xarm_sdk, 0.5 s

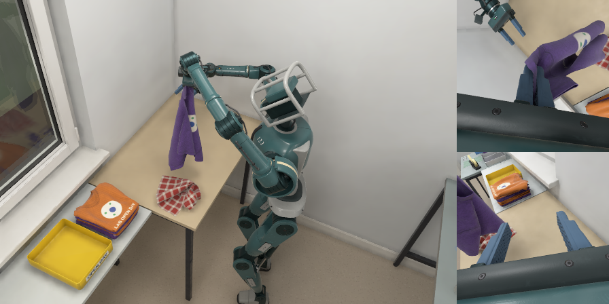R 540 -364 326, 58 74 -35, 79 -62 1, 66. L 456 -119 596, 9 -54 -83, -5 83 -55, 3. Base. Camera 191 1342 1649, 3 -71 -70, -99 -12 7
right.set_servo_cartesian([540.1, -363.9, 325.8, 178.4, -69.6, 53.4])
right.set_gripper_position(514)
left.set_servo_cartesian([455.9, -119.1, 596.1, -146.7, 3.0, -174.6])
left.set_gripper_position(23)
base.move(0.0, 0.0, 0.0)

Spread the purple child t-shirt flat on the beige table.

right.set_servo_cartesian([539.9, -363.9, 326.1, 178.3, -69.7, 53.4])
left.set_servo_cartesian([453.1, -117.5, 595.6, -147.9, 7.8, -182.2])
left.set_gripper_position(39)
base.move(0.0, 0.3, 0.0)
